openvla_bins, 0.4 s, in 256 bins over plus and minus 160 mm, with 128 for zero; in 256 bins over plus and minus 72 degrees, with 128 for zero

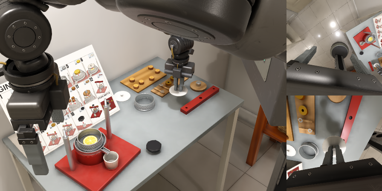R 146 -32 1352, 2 79 61, 93 20 -29, 11. L -157 74 550, 3 79 61, 1 -61 79, 110. Base. Camera 909, -2 -79 -61

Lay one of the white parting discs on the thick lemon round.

95 162 72 128 122 123 16 128 128 128 128 128 128 255 128 128 128
